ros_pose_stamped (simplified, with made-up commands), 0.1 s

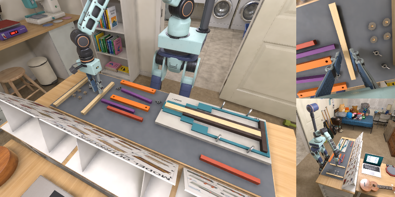R 517 -292 78, 0 0 -100, 1 -100 0, 28. Base. Camera 951 230 610, -64 -31 -71, -42 91 -1
pose: {position: {x: 0.5169, y: -0.2923, z: 0.0775}, orientation: {x: -1.000, y: -0.004, z: 0.001, w: 0.001}}
gripper: {position: 0.0280}
base: {forward: 0.0000, left: 0.0000, turn_left: 0.000}

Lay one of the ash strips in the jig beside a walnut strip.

pose: {position: {x: 0.5170, y: -0.2912, z: 0.0759}, orientation: {x: -1.000, y: -0.003, z: -0.001, w: -0.002}}
base: {forward: -0.0001, left: 0.0000, turn_left: 0.000}
